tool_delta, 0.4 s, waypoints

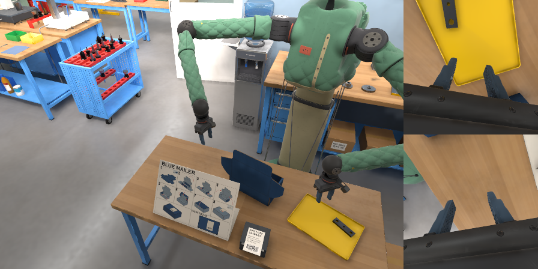R -10 984 1102, 13 99 -10, -61 0 -79, 58. L 550 1078 753, 3 99 -14, -97 0 -26, 50. Base. Camera 1212, -3 65 76, 100 4 0

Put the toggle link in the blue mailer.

R500500500 L586432536505500467494 B500500500
